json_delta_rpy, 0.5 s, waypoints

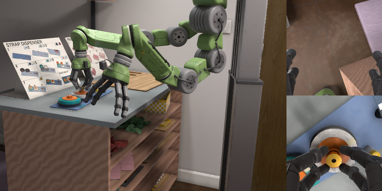R 664 -1 68, -1 -1 -100, -70 -71 1, 17, tips 18 -17 147, 18 17 147, -18 16 147, -18 -17 146. L 425 542 132, 30 29 -91, 82 -57 8, 126, tips 18 74 147, 18 -74 147, -18 -74 147, -18 74 147. Base. Camera 182 1621 449, 10 -96 -24, -99 -11 3

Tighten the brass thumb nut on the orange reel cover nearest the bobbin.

{"right": {"position": {"x": 0.2, "y": 0.2, "z": 1.0}, "rotation": {"roll": 0.1, "pitch": -0.1, "yaw": 63.3}, "index": {"index_x": 0.0, "index_y": 0.4, "index_z": 0.6}, "middle": {"middle_x": 0.0, "middle_y": 0.4, "middle_z": 0.1}, "ring": {"ring_x": 0.0, "ring_y": -0.2, "ring_z": -0.2}}, "left": {"position": {"x": 0.0, "y": -0.1, "z": 0.0}}}
